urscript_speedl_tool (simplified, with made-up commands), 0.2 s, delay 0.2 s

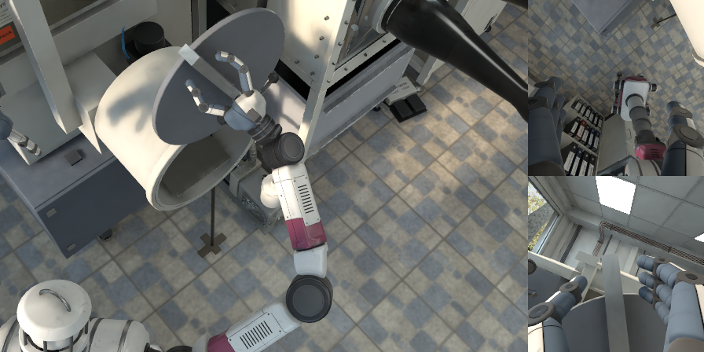R -30 937 732, -71 -52 48, 70 -44 56, 66, tips 0 -47 145, 23 34 146, 0 37 146, -23 37 146. L -527 1253 707, 0 100 0, 100 0 -5, 126, tips 0 76 145, 23 -74 147, 0 -74 147, -23 -74 147. Camera 2659, 8 88 46, 100 -9 0

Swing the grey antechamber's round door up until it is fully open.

right: speedl(in_tool([0.090, 0.010, -0.129, 0.00, 0.00, 0.00]), a=5)
right: rq_move(52)
right: set_thumb([0.000, 0.014, -0.003])
right: set_index([0.000, 0.000, 0.000])
right: set_middle([0.000, 0.000, 0.000])
right: set_ring([0.000, 0.000, 0.000])
left: speedl(in_tool([0.000, 0.000, 0.000, 0.00, 0.00, 0.00]), a=5)
left: rq_move(0)
left: set_thumb([0.000, 0.000, 0.000])
left: set_index([0.000, 0.000, 0.000])
left: set_middle([0.000, 0.000, 0.000])
left: set_ring([0.000, 0.000, 0.000])
